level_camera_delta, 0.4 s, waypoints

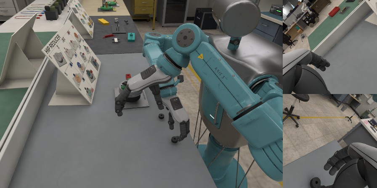R 139 503 476, 0 100 0, 44 0 -90, 34, tips 15 22 124, 24 71 125, 6 71 125. L 9 349 417, -1 100 0, 99 1 17, 96, tips 15 12 123, 21 -106 124, 4 -106 125. Base. Camera 1409, 2 58 81, 100 -3 0

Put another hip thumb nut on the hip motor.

R501538500500499500499t500500500i500500500m500500500 L500500500 B500500500
